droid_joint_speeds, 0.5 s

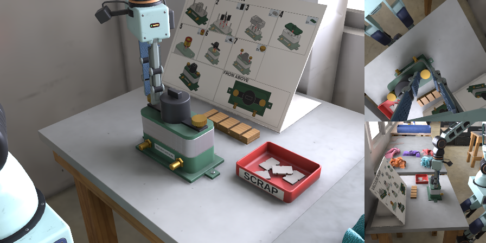R joints 21 9 34 117 -5 56 -143, 409 72 138, -1 0 -100, 36 93 0, 35. Torso joints 280. Camera -55 -538 513, 57 64 -51, 73 -68 -5

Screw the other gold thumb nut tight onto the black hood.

[-0.05, 0.00, -0.06, 0.00, 0.01, 0.00, 0.35, 0.84, 0.000]
